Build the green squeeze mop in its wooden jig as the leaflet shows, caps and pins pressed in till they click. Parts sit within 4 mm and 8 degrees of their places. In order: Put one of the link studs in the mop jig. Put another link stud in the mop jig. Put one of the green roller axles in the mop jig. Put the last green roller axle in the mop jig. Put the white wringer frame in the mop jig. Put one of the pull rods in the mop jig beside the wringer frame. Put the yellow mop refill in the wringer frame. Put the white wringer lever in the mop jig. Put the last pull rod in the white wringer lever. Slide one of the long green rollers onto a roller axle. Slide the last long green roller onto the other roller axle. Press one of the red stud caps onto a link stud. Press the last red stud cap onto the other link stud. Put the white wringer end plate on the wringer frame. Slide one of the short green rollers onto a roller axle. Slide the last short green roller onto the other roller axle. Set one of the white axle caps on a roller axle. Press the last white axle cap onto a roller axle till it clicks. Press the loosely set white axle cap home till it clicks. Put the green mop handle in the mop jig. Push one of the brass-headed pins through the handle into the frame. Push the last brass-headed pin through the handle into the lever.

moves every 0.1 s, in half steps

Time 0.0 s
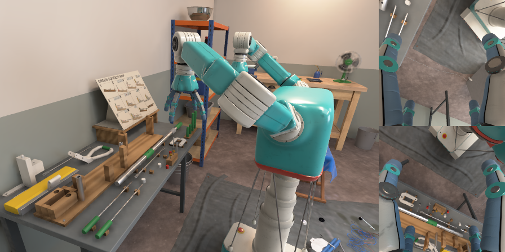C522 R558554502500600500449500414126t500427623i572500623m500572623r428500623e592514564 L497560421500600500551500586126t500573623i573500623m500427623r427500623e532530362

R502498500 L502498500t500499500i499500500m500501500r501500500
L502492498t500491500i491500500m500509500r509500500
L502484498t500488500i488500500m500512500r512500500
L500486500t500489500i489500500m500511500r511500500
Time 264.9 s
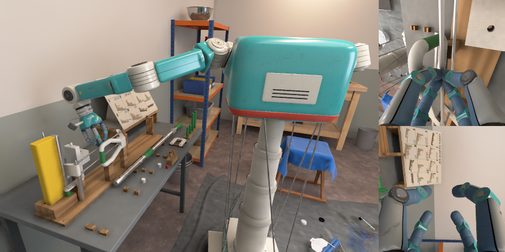C522 R571549549401502512507429570042t500472623i528500623m500528623r472500623e692525546 L415603444541590486420528447003t500508623i508500623m500492623r491500623e461534437

Lt500503500i503500500m500497500r497500500
Lt500503500i503500500m500497500r497500500
Lr498500500
Lt500502500i503500500m500498500
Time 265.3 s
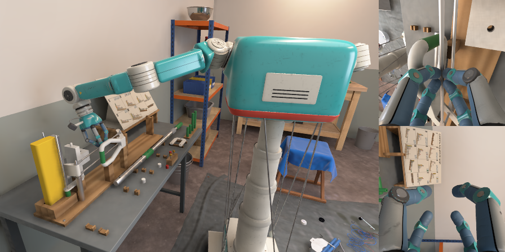C522 R571549549401502512507429570042t500472623i528500623m500528623r472500623e692525546 L415603444541590486420528447009t500511623i511500623m500489623r488500623e461534437

Li502500500
Lm500499500
hold
Lt500501501
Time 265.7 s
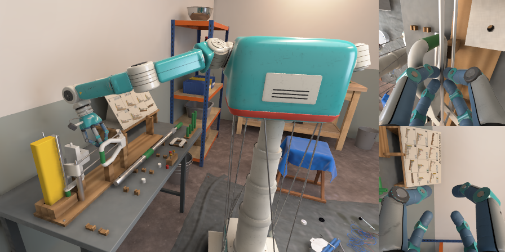C522 R571549549401502512507429570042t500472623i528500623m500528623r472500623e692525546 L415603444541590486420528447011t500512622i513500623m500488623r488500623e461534437

hold
hold
R499490496 L498492498
R499476496e505490497 L498480498e502482500
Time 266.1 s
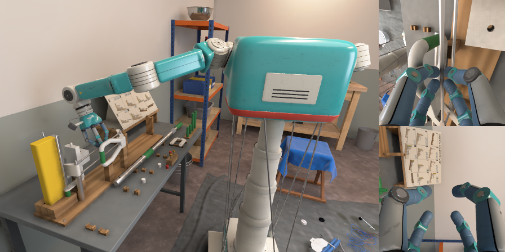C522 R571549549401502512507429570042t500472623i528500623m500528623r472500623e692524546 L415603444541590486420528447012t500513623i513500623m500487623r488500623e461534437

R499460496e503474496 L498464498e502470500
R497450495e502462498 L498452498e502466498
R497454495e502466498 L500456498e502468498
R499456496e505470497 L498460498e502468500
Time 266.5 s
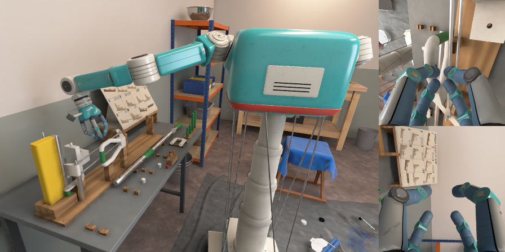C522 R571540550401502512507429570042t500472623i528500623m500528623r472500623e692515547 L416594444541590486420528447012t500513623i513500623m500487623r488500623e462527436

R499462496e505476495 L498464498e502472502
R499470496e505486495 L498472498e501476506
Re505500495 Le501486506
hold
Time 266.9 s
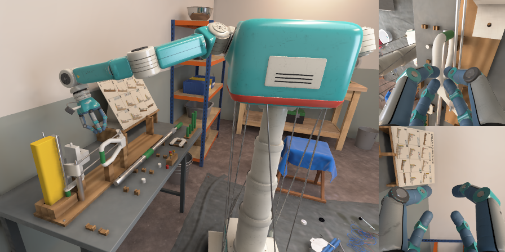C522 R571534550401502512507429570042t500472623i528500623m500528623r472500623e692510546 L416588444541590486420528447012t500513623i513500623m500487623r488500623e462522437

hold
hold
hold
Lm500499500r499500501
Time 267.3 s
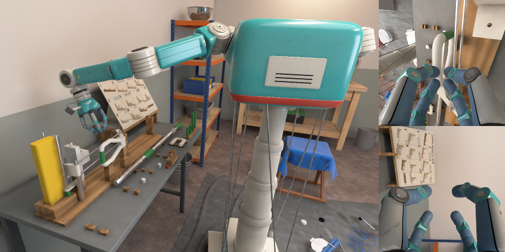C522 R571535550401502512507429570042t500472623i528500623m500528623r472500623e692510546 L416589444541590486420528447012t500513623i513500623m500487623r488500623e462522437

Lt500509503i512500504m500491503r488500504
Lt500528506i537500506m500472506r463500506
L498498498t500547503i565500496m500453503r434500496
Lt500548497i565500487m500449497r435500488
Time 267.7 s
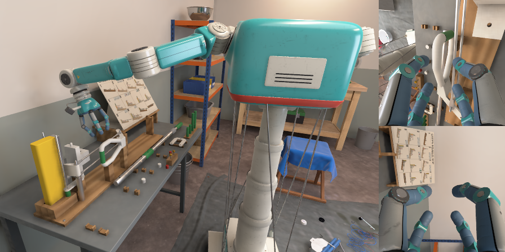C522 R571534550401502512507429570042t500472623i528500623m500528623r472500623e692510546 L416588444541590486420528447059t500538629i543500630m500465629r457500630e462522437

Lt500535494i547500484m500462494r453500484
Li524500487r476500487
Li511500492r488500492
Li507500494m500497499r491500493
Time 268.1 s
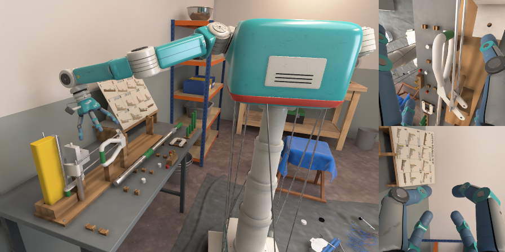C522 R571534550401502512507429570042t500472623i528500623m500528623r472500623e692510546 L416588444541590486420528447126t500572624i589500614m500428623r410500614e462522437

L500498500t500496500i507500494m500504500r493500494
L513500517501500504500t500488500m500512500
L528502536501500506500m500512500r498500498
L543504555501500508500t500490499m500511499
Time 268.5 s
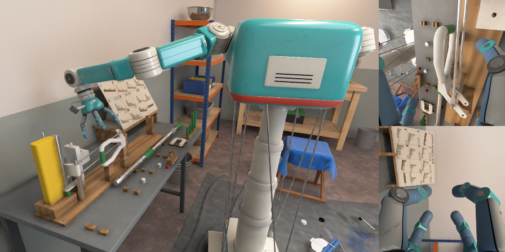C522 R571534550401502512507429570042t500472623i528500623m500528623r472500623e692510546 L418589448538591486419526447112t500563624i595500609m500438624r406500610e465523434

L554504571502502511500t500493499m500511499
L564506585502502511500t500494500m500511500
L570508594502502513500t500495500m500512500
L575508599502502513500t500494500m500513500
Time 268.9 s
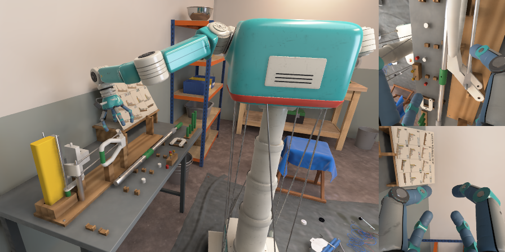C522 R571534550401502512507429570042t500472623i528500623m500528623r472500623e692510546 L431591467529595486416518448091t500555623i596500608m500450623r406500611e470526428

L576506597502502513500t500493500m500512500
L574506597502502513500t500492500m500512500e499536526
L574508597502502513500t500492500m500512500
L573508599502502513500t500492500m500512500
